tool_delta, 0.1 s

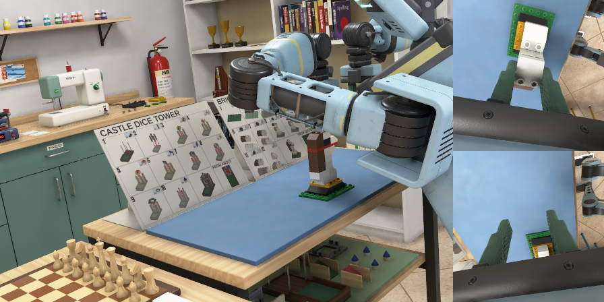R 367 297 1611, 0 100 1, 70 1 -71, 47. L 216 305 1461, 0 100 1, 70 0 -71, 31. Base. Camera 1328, -3 23 97, 99 12 0

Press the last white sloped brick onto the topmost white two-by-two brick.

R500500500500500500500 L498503503500500500469 B500500500
